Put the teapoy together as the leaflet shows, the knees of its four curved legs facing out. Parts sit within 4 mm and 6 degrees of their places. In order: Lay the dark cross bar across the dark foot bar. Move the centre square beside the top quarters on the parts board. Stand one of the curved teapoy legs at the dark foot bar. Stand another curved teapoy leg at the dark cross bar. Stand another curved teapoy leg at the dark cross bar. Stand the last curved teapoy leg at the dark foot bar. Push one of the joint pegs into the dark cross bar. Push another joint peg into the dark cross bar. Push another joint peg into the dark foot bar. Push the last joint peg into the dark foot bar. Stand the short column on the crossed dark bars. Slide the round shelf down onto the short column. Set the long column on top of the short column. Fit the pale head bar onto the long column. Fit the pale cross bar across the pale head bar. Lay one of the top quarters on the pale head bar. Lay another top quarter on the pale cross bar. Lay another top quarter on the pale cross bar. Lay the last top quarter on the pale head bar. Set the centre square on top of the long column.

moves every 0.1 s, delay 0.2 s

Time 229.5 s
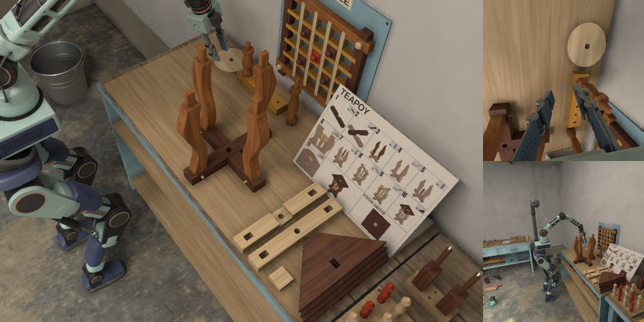C554 R488762556526596505547483587040e414656498

R530481509494472500500
R523487505496480500500
R514493503498489499500
R507496501499495499500
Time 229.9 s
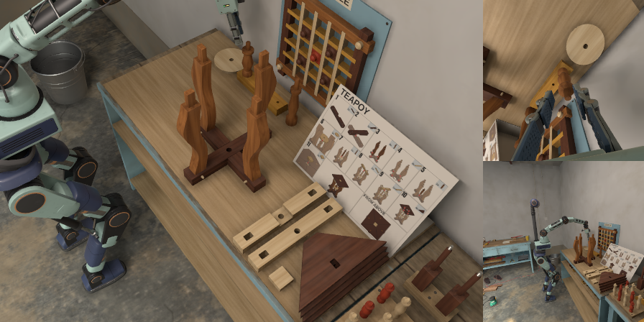C554 R503752563524597503497498600040e421670503

hold
hold
hold
R500505500
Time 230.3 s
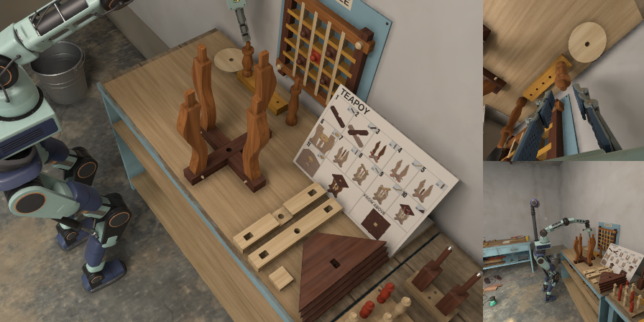C554 R506750563524597503486500599040e423674505

R500510500500500499500
R501516500
R502519500501500499500
R503520500
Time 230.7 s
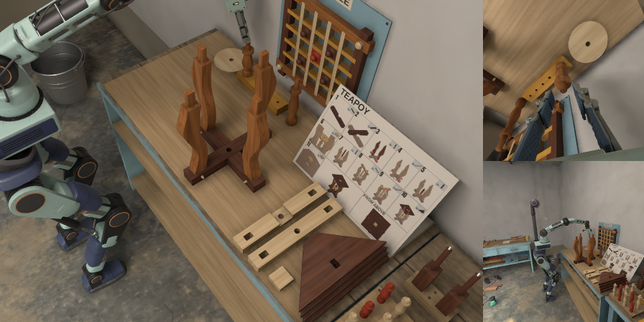C554 R506752563524597503486501599040e423674505

R503516500
R503512501
R502509501
R501505500
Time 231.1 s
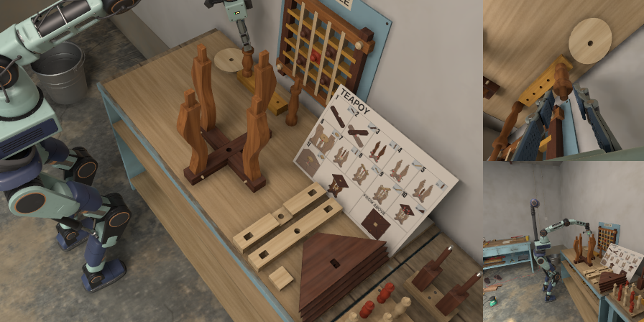C554 R508760563525597504486500599040e424677505

hold
R500500500
hold
R500500500500500500460
R500500500
